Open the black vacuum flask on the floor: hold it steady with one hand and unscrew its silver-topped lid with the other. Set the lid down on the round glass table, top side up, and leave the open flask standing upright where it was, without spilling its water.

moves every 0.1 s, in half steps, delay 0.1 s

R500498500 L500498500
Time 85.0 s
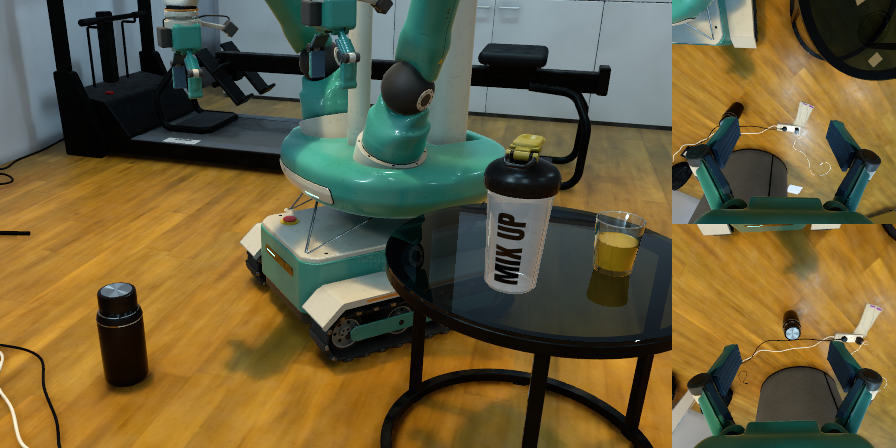C522 R429560581500600500546500411096e457491647 L500543522500600500546500411096e554479569

R500504500 L500504500
R500516500e500518500 L500518500e500518500
R500532500e500536500 L500532500e500536500
R500540500e500544500 L500540500e500544500
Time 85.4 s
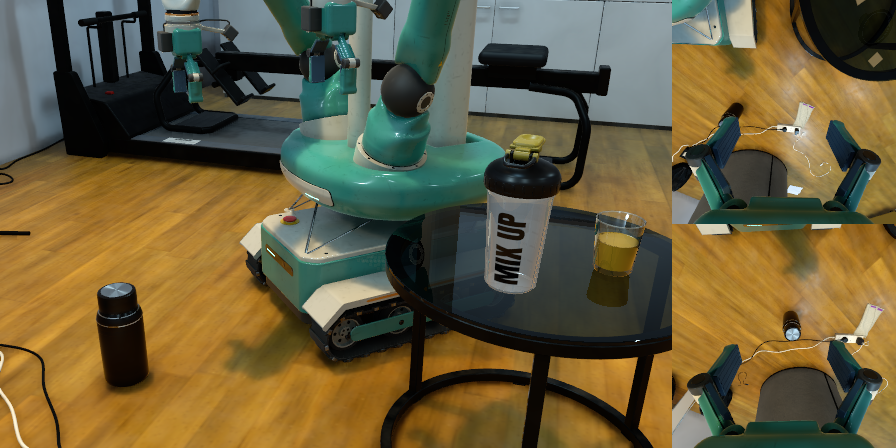C522 R429562581500600500546500411096e456492647 L500545522500600500546500411096e554480569

R500538500e500542500 L501538502e501542502
R500528500e501534502 L501528502e501536502
L500510500e500518500
hold
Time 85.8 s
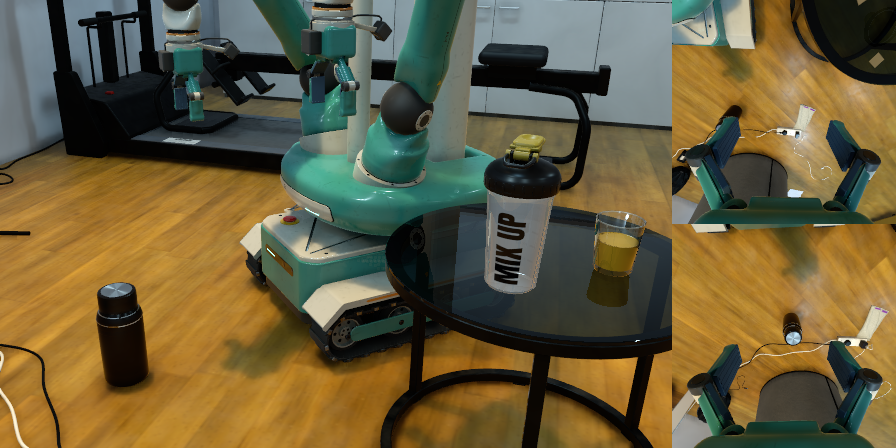C522 R429571581500600500546500411096e456501647 L500554522500600500546500411096e554490569

hold
R501500502
hold
R499500503 L498500501500502500500
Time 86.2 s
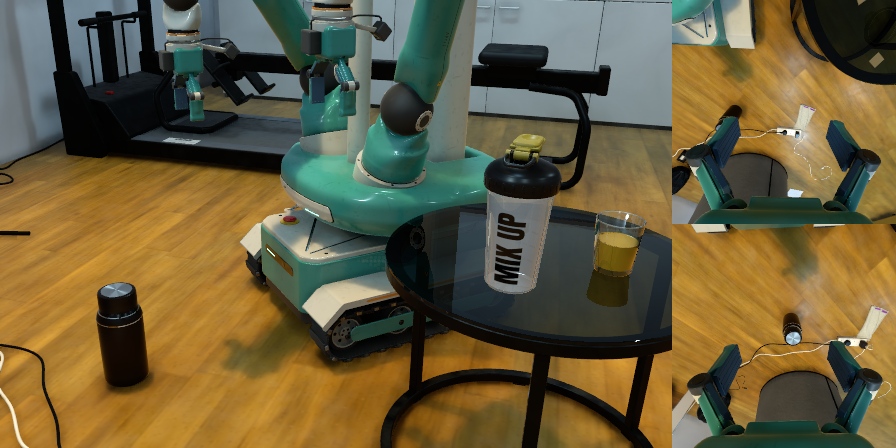C522 R429571581500600500546500411096e456502647 L500554522500600500546500411096e554490569

R493512509499502498500 L489508504500510500500
R485526518498504497500 L477518509500520500500
R480536528495510491500 L467526510500530500500
R475542533489516486500 L459532513500538500500
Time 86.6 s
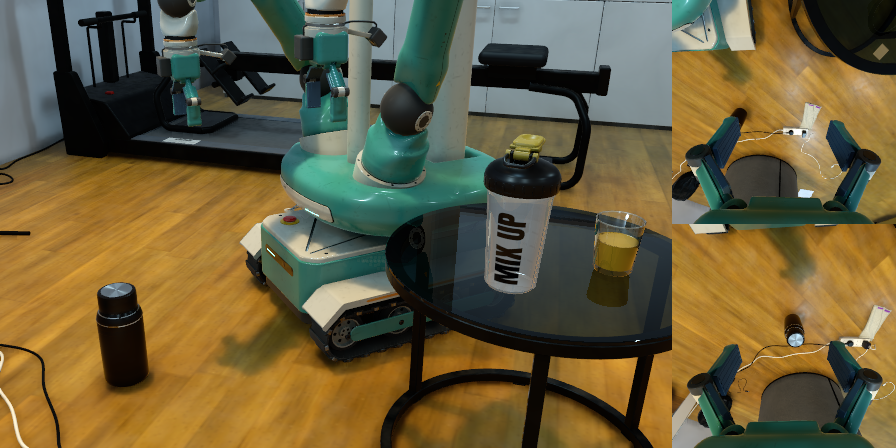C522 R427575584502600499543498410096e455502648 L496557523500600500536500407096e552490568

R473548537485522479500 L449540516500544500500
R473550537484528472500 L443546517500548500500
R471552538482532469500 L438546518499552503500
R469556542481532467500 L440546519499552503500
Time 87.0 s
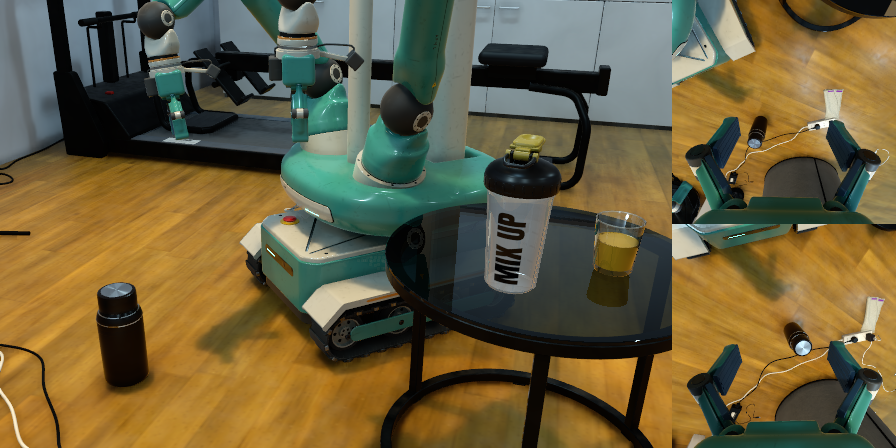C522 R421586592519597486524482405096e447503656 L484567526501600500502500400096e545491563

R469558542479534468500 L440546519500552500500
R471560541479534468500 L438548518500552500500
R473562537481534467500 L440548517501552502500
R474566534481534467500 L441546518501552502500
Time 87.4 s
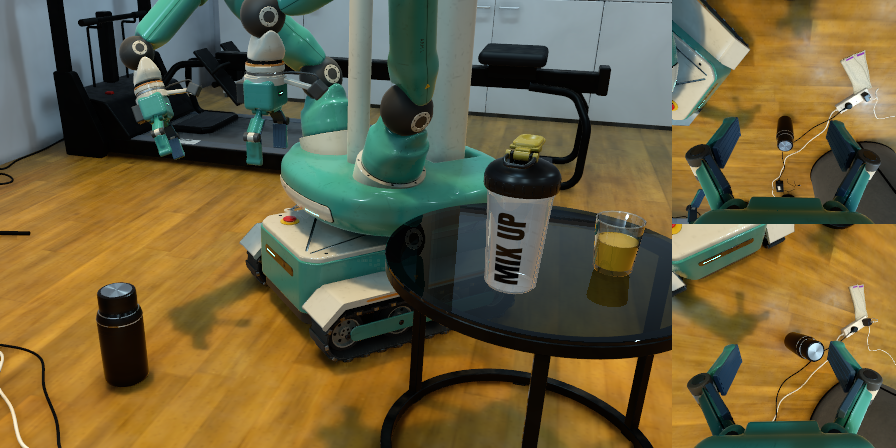C522 R415600601535587464493464407096e437509665 L471578531501600500463500407096e534493558

R478570529479534468500 L440546519499552503500
R479570527480534470500 L439546519498552501500
R484572521482534469500 L441546518500552500500
R488574514481534467500 L440548517501552502500
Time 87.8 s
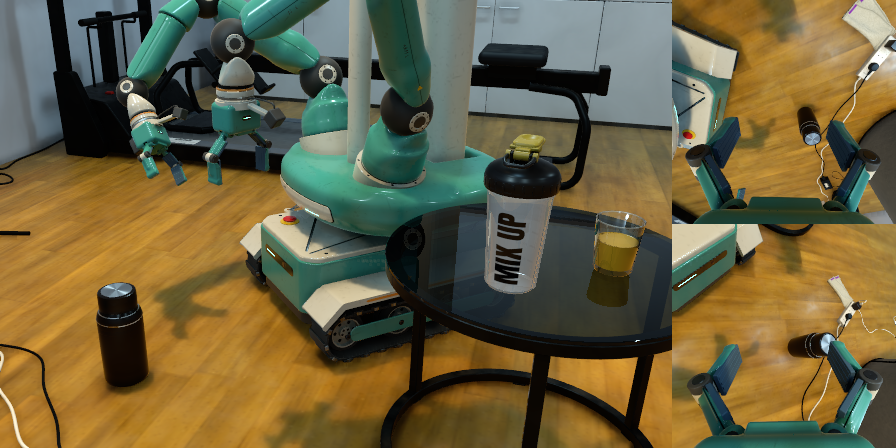C522 R410613606542572445464457417096e425521673 L459587534501600500433500426096e521497554

R492576510479534468500 L440548517501552502500
R494576506479534468500 L441546518500552500500
R497576499479534468500 L439546519499550503500
R501578495479534468500 L441546518499550503500
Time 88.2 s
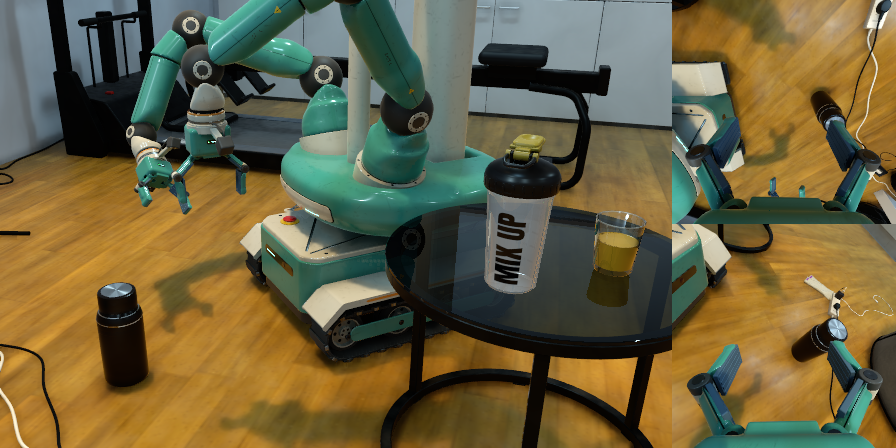C522 R408633609540549422431460440096e415540678 L444600539501600500407501462096e506503552

R506578490479534468500 L441546518500552500500
R509576488481534467500 L439546519500552500500
R513574483481534467500 L440548517501552502500
R514572480479536468500 L440546517499552503500
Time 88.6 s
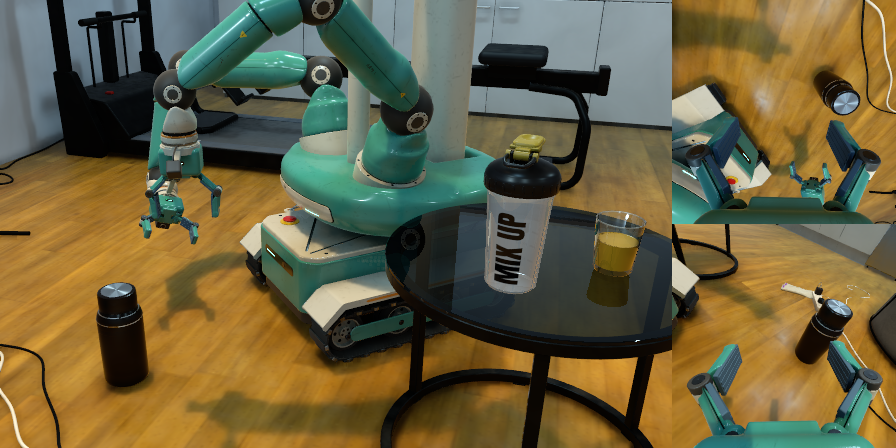C522 R409650606527527408410473466096e409564681 L431611543501600500400501500096e492512552

R515572477480534470500 L439546519499552503500
R516570476483532471500 L439546519501552502500
R516568476485528474500 L440548517500552500500
R517566478488522479500 L441546518498552501500
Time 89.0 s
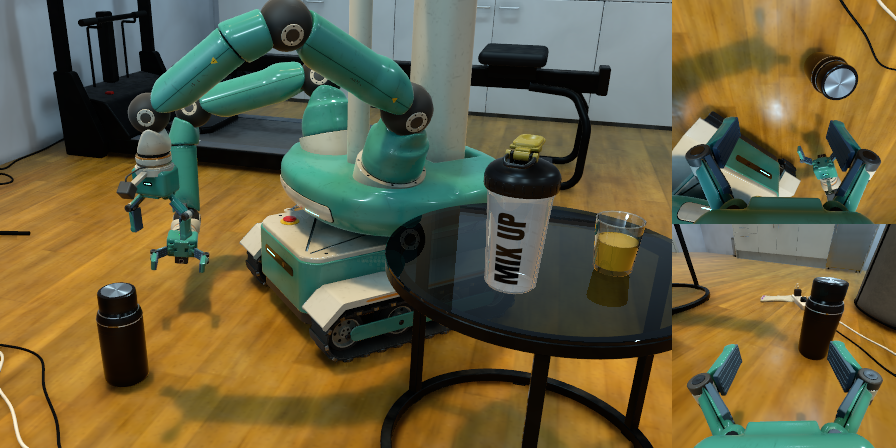C522 R413667601507509401401492492096e412589680 L418622546501600500408500539096e480524554

R517560481493514488500 L441546518499552503500
R513550483497506495500 L440546517501552502500
R509536488 L443544517500548500500
R507524491 L447540517499544503500
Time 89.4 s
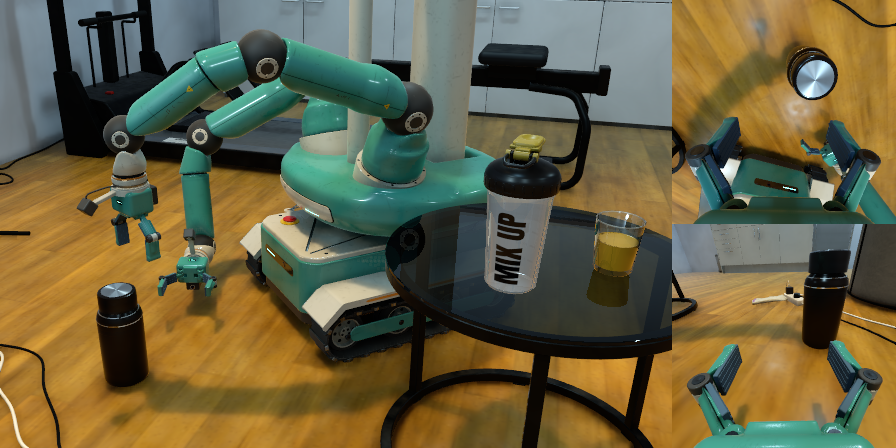C522 R416679597499503400400500501096e418607676 L405632550501600500430500572096e469538558

R504510495 L457532514499538503500
L467526510500532500500
R500498500 L475518508500522500500
L482512506501514502500
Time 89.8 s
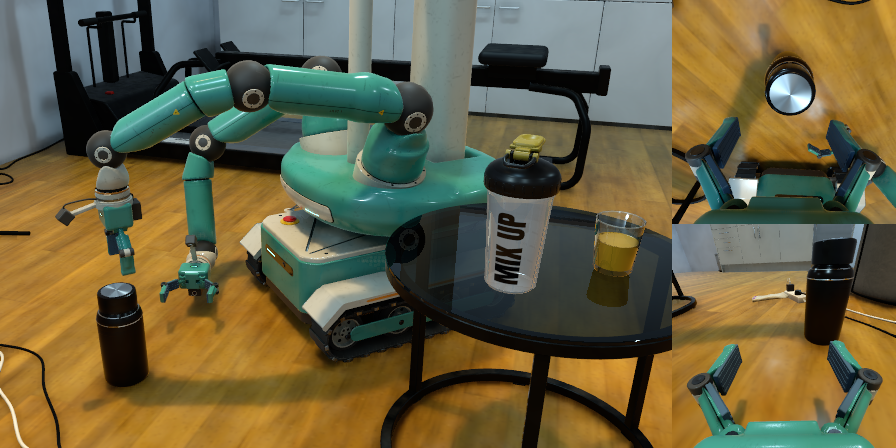C522 R417682596499504400400500501096e420611675 L396640553501600500452500588096e462553563

L491504501499508503500
L497498499
L500496500
hold
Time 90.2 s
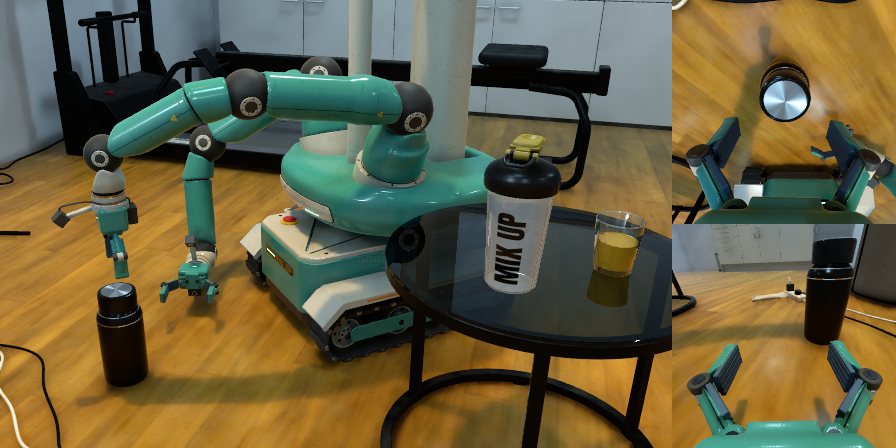C522 R416682596499504400400500501096e420611675 L394641554500600500457500590096e460557564

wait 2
R500496500 L500496500
R500494500 L500494500
hold
L500496500
hold
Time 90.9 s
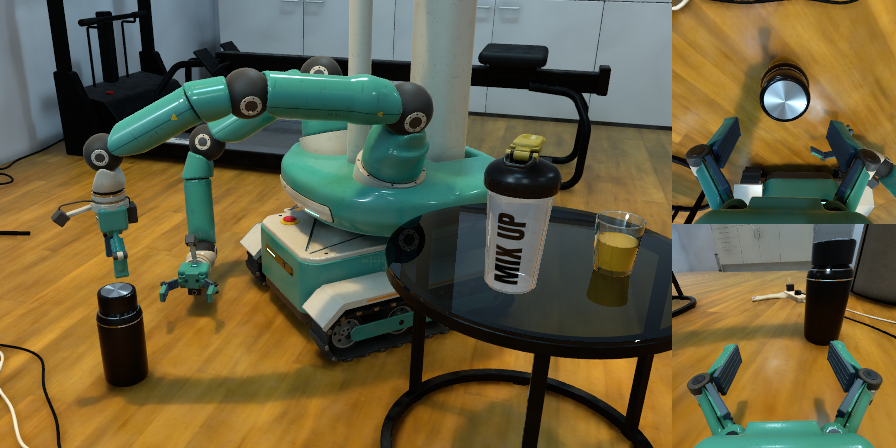C522 R416682596499504400400500501096e420610675 L394641554500600500457500590096e460556564

hold
L497514499
L494534497
L494552497
L494556497
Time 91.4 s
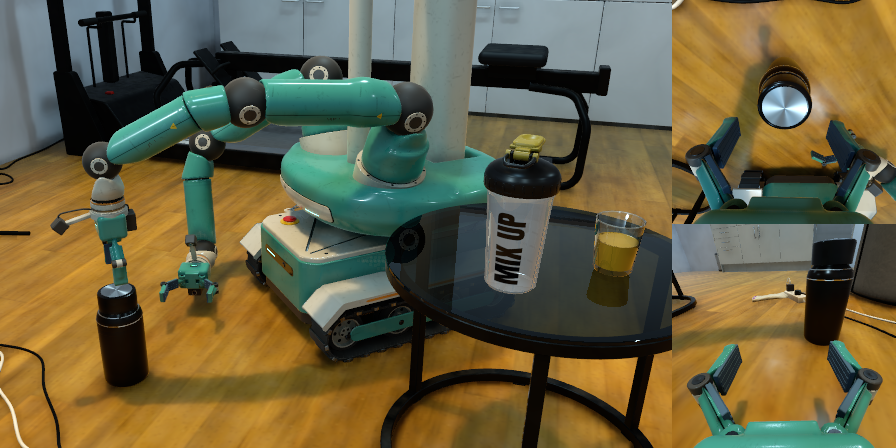C522 R416682596499504400400500501096e420610675 L393646553500600500456500590096e460560565

L496552498500500500500
L497542499
L498530501
L500522500
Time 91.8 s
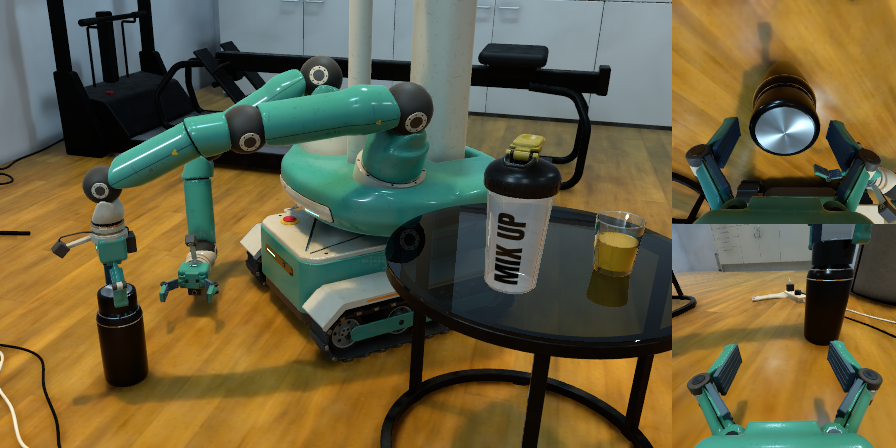C522 R416682596499504400400500501096e420610675 L392656553500600500456500590096e459574567

L500510500
hold
L500496500
L500496500500500500464
hold
